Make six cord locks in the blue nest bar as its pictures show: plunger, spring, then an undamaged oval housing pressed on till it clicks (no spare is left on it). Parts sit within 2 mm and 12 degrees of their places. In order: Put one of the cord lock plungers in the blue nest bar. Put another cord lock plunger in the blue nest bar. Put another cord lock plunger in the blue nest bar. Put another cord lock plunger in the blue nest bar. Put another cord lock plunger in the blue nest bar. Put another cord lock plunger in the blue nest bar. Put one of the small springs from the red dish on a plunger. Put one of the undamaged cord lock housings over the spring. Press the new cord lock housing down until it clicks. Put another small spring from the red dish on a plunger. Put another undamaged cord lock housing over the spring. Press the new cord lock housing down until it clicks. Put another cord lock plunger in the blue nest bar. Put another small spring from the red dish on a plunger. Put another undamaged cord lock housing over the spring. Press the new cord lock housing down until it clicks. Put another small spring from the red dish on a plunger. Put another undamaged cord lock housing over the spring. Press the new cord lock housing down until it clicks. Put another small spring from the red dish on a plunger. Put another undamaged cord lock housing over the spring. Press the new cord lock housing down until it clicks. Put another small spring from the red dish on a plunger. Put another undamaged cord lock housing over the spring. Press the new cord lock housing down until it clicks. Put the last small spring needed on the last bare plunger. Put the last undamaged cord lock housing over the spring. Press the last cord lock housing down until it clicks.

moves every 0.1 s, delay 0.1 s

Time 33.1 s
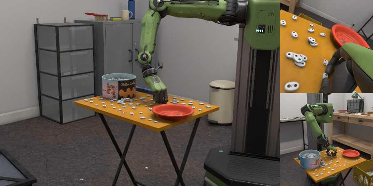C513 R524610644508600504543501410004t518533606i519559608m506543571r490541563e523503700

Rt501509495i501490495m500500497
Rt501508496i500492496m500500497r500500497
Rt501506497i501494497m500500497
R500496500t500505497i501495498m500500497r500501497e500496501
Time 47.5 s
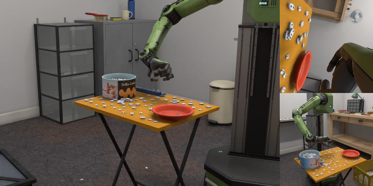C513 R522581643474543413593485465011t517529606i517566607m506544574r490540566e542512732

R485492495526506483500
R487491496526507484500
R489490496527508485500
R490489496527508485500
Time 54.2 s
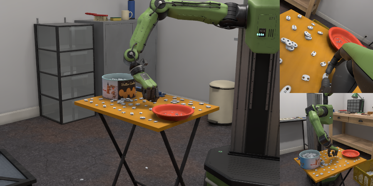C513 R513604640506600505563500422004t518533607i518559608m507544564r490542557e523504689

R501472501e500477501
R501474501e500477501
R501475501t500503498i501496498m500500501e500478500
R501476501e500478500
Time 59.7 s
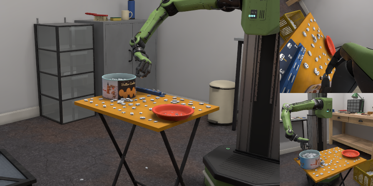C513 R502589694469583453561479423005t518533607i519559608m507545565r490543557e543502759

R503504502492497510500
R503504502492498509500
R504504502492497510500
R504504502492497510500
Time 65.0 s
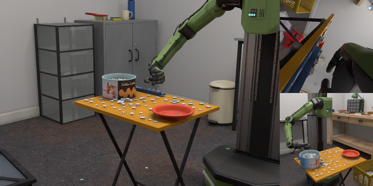C513 R513593695437511423577497437008t518531606i518563608m507544574r490540566e569533767

R501473500e498476500
R501476500e500478500
R501482500e503481500
R501491500
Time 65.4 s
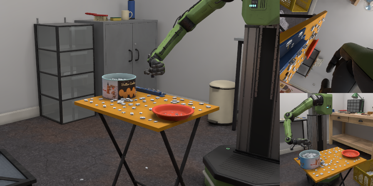C513 R513582695438511422578497438008t518531606i518563608m507544574r490540566e568522767

hold
hold
hold
R500499500
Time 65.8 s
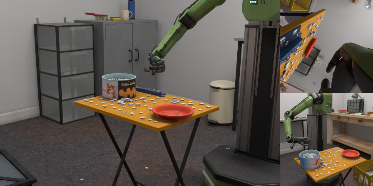C513 R513580696437511423577497437008t518531606i518563608m507544574r490540566e569520767

hold
B500500508
B500500523
R500499499 B500500541
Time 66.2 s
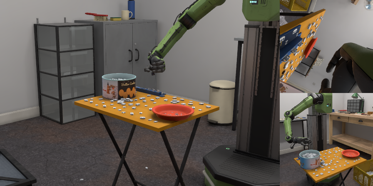C513 R513580694439511422578497438008t518531606i518563608m507544574r490540566e568520767

R500499498500500500500 B500500556
B500500565
B500500568
B500500565
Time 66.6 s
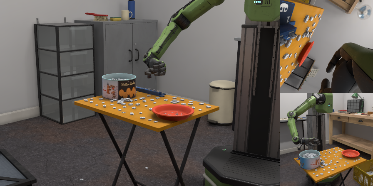C513 R515580670453511413588497452008t518531606i518563608m507544574r490540566e558520753

R501500500 B500500558
B500500545
B500500529
R500500501 B500500512
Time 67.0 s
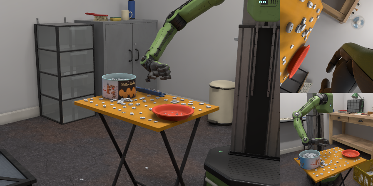C513 R521580648467511406594497466008t518531606i518563608m507544574r490540566e550520736

R499500502
hold
hold
hold
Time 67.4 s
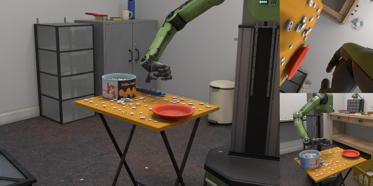C513 R521580647468511406594497467008t518531606i518563608m507544574r490540566e549520734

R497502495504502495500t500498500i499502500
R493504490509505489500
R491507486513508484500t500498500
R490509485516511480500
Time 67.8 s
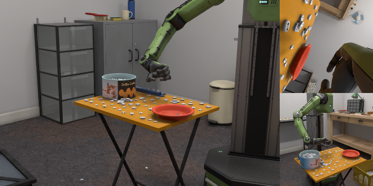C513 R519582645465523409592490462011t518529606i517565608m507544574r490540566e548519733

R491510486516513478500
R492510488515515478500
R494510490515516478500
R495509492514517478500
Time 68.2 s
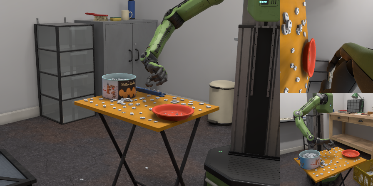C513 R515587640461554425576473441011t518529606i517565608m507544574r490540566e546517732

R495508494513518479500
R496507496513519479500
R497505498512520480500
R497503500512521480500
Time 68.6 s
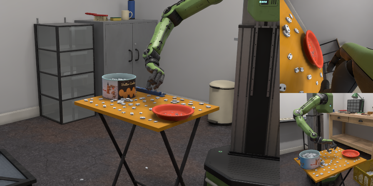C513 R513591639464578448547467418011t518528606i517565608m507544574r490540566e543514731

R498502502511521481500
R499501504510522482500
R500500506509523482500
R501499507509524482500
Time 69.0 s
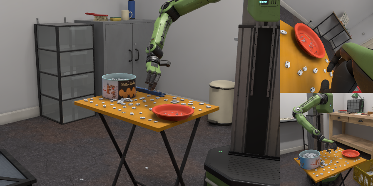C513 R513593641476593472509473404011t518528606i517565608m507544574r490540566e540509730

R502498509508525483500
R503497510508525484500
R504497512507525485500
R505497512506525486500
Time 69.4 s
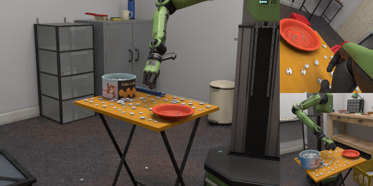C513 R514592646493599488469487406011t518528606i517565608m507544574r490540566e535500728

R505498511505522488500
R504498508504517492500
R502499504502509496500
R501499501501503498500
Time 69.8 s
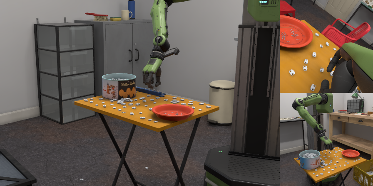C513 R517592650505600495442499418011t518528606i517565608m507544574r490540566e530490722

R500500501
hold
hold
hold
R500502500e501504501
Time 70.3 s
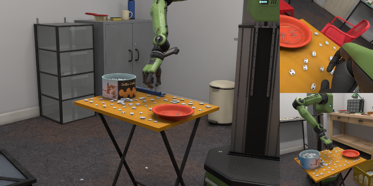C513 R517592650506600495441500419011t518528606i517565608m507544574r490540566e529488721

R500509499e501510501
R500517499e500518501
R500523499e502525503
R500524499500500500500e501525503
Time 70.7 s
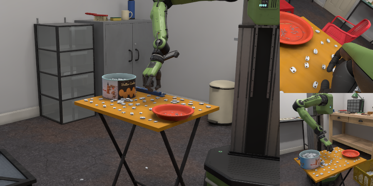C513 R517597650506600495442500419011t518528606i517565608m507544574r490540566e529493721

R500521499e499521499
R501513499e499512498
hold
hold
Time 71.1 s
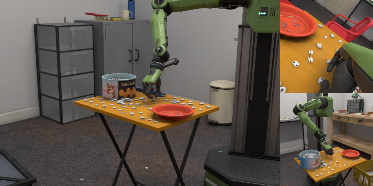C513 R517604650506600495441500419011t518528606i517565608m507544574r490540566e529501721

R500499501
hold
hold
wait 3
R500502500
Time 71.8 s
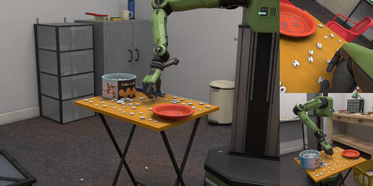C513 R517604650506600495441500419011t518528606i517565608m507544574r490540566e529501721

R500508500e500509501
R500515500e500516501
R500517500e500517500
R500513499e500513499
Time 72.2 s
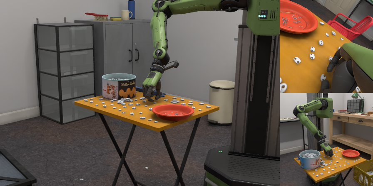C513 R517608650506600495441500419011t518528606i517565608m507544574r490540566e529504721

Re500505499
hold
hold
Ri500501501
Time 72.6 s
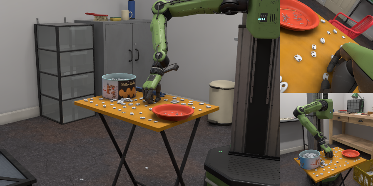C513 R517610650506600495441500419011t517529606i518565607m507544574r490540566e529508721

hold
R500500501t500505501i500496501
R501499501502500500500
R501499501t500504500i501495500
Rt500502500
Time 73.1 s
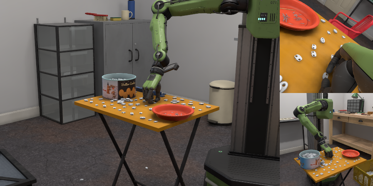C513 R517610650506600497442501419005t518533607i518562608m507544574r490540566e529507720

hold
Rt500499499i500498499
Rt500501498i500496498m500500499r500500499
Rt500502498i500495498m500500498r500500498
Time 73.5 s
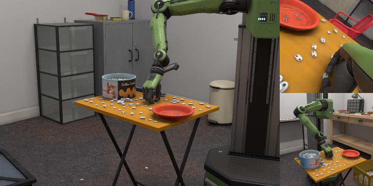C513 R517610650506600497441501419004t517533606i518560608m507544574r490540566e528506719

Rt501504498m500500497r500500497
Rt501505498i501494498m500500497r500500497
Rt500506497m500500497r500500497
Rt500507497i501493497m500500497
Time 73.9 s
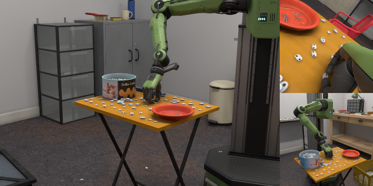C513 R517610650506600497442501419004t518533606i518559608m507544571r490540562e528506719

R500500500i501492497m500500497r500501497
Ri501493497m500500497
Rt500506497i501494497m500500497r500501497
R500499500t500504498i501496498m500500497
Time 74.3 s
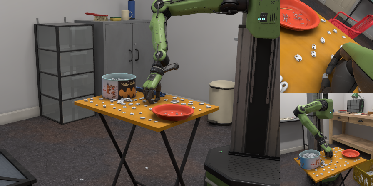C513 R517610650506600497441501419004t518533607i518559608m507544567r490541559e528506719

R500494500t500503498m500501498r500501498e499493499
R500486500r500501500e499485499
R501477501t500502498i500497498m500500501r500500501e498477496
R501472501i500497499m500499502e497472494
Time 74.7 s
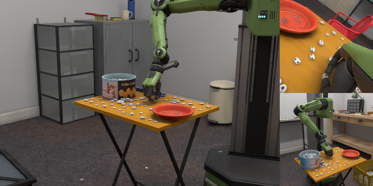C513 R517606650506600497441501419004t517533607i518559608m507545564r490542557e528503719

R500470501t500502499m500499503r500499502e497471493
R500473502e499475497
R500474503499500500500r500500502e500478500
R500476503t500501499m500500501e501479502
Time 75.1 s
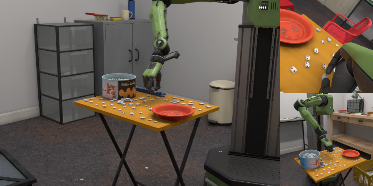C513 R517595650506600498441502419004t517533607i518559609m507544567r490541560e527491717

R501480502i500498499m500500502e503484507
R501489502t500500499r500499502e503491506
R500496501m500500502
Rm500500502r500499502
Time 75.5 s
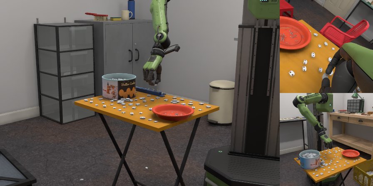C513 R517589650506600497441501419004t517533606i518559609m507543569r490541562e528484719

Rt500502499
R500500499t501503499i501497498m500500499r500500499
R500500500i501496498m500501498r500501498
Rt500502499m500500497 B500500493
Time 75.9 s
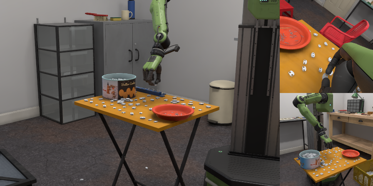C513 R517589650506600497441501419004t518533607i518559608m507543570r490541562e528484719

Ri500497498m500500498r500501498 B500500478
B500500461
R500501501 B500500453
Rm500500501 B500500457
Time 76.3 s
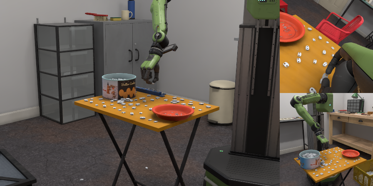C513 R514589661506600497435501424004t518533607i518559608m507544567r490542560e530484726

R500500500r500500501 B500500473
hold
R501499498
Rm500500499r500500499
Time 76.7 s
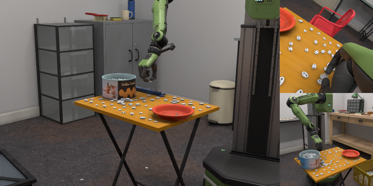C513 R512589670505600496430501429004t518533607i518559608m507544568r490542561e533485737

R500499500
hold
hold
hold
R500500500500499500500
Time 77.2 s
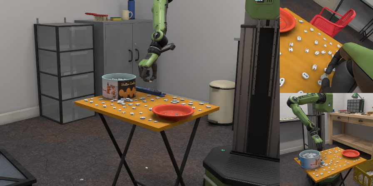C513 R512589670505600496430501428004t518533607i518559608m507544567r490542559e533484736

R500501500499497501500
R499501499499495502500
R499502499499494503500
R499502499499492503500
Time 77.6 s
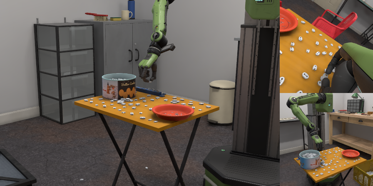C513 R511589670504600496434499425004t518533607i518559608m507544567r490542559e534486738

R498503499498491503500
R498504499498491504500
R498504500498491504500
R498504500498490504500
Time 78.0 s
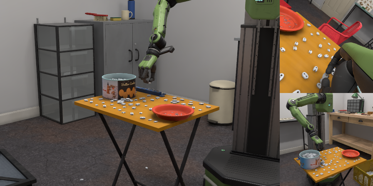C513 R511591669499600494444494417004t518533607i518559608m507544567r490542559e537491741

R498504500498490505500
R498505500497491505500
R499504500497490505500
R499504501497490505500
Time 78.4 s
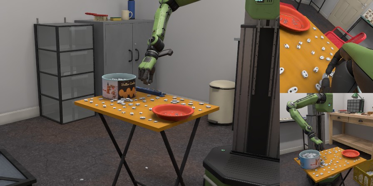C513 R509593669493599490457488410004t518533607i518559608m507544567r490542559e540496744

R498504501497490506500
R498505501497490506500
R499505502497490506500
R499504502497490506500
